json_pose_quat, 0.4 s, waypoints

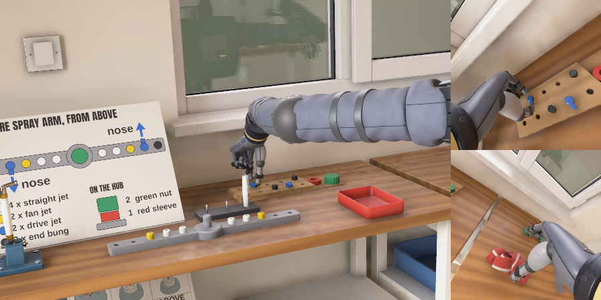R 559 -155 1052, 0 0 -100, 100 0 0, 96, tips 15 -12 123, 21 106 124, 4 106 125, -13 107 122, -28 104 102. L 736 435 840, 0 0 -100, -98 -22 0, 18, tips 15 -24 124, 15 -69 125, 6 -43 74, -10 -40 66, -22 -39 60. Base. Camera -806 761 1314, 96 -16 -24, -18 -98 -6
{"right": {"position": [0.559, -0.155, 1.052], "rotation": [0.000, -0.707, -0.707, 0.000], "gripper": 0.096, "thumb": [0.015, -0.012, 0.123], "index": [0.021, 0.106, 0.124], "middle": [0.004, 0.106, 0.125], "ring": [-0.013, 0.107, 0.122], "little": [-0.028, 0.104, 0.102]}, "left": {"position": [0.736, 0.435, 0.840], "rotation": [0.001, -0.779, 0.626, 0.000], "gripper": 0.018, "thumb": [0.015, -0.024, 0.124], "index": [0.015, -0.069, 0.125], "middle": [0.006, -0.043, 0.074], "ring": [-0.010, -0.040, 0.066], "little": [-0.022, -0.039, 0.060]}, "base": [0.000, 0.000, 0.000]}

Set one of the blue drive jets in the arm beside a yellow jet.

{"left": {"position": [0.736, 0.435, 0.829], "rotation": [0.001, -0.780, 0.626, 0.000], "index": [0.014, -0.069, 0.125]}}
